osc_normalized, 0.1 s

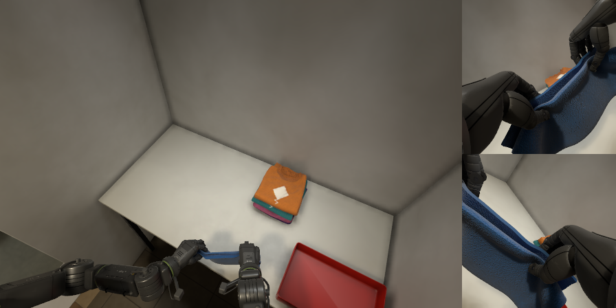R 588 -277 203, 23 13 -97, 85 47 26, 5, tips 14 33 104, 17 50 104, 4 50 105, -11 47 102, -24 48 92. L 526 -152 203, 46 -29 -84, -88 -3 -47, 4, tips 13 -32 104, 17 -48 106, 4 -48 104, -11 -42 102, -24 -43 92. Base. Camera 351 -370 1069, 54 31 -78, 49 -87 -1

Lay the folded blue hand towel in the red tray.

[-0.004, 0.002, 0.003, 0.000, 0.000, 0.000, 1.00, 0.000, 0.000, 0.000, 0.000, 0.000, 0.000, 0.000, 0.000, 0.000, 0.000, 0.000, 0.000, 0.000, 0.000, 0.000, -0.004, 0.002, 0.002, 0.000, 0.000, 0.000, 1.00, 0.000, 0.000, 0.000, 0.000, 0.000, 0.000, 0.000, 0.000, 0.000, 0.000, 0.000, 0.000, 0.000, 0.000, 0.000, 0.013, -0.007, -0.004]
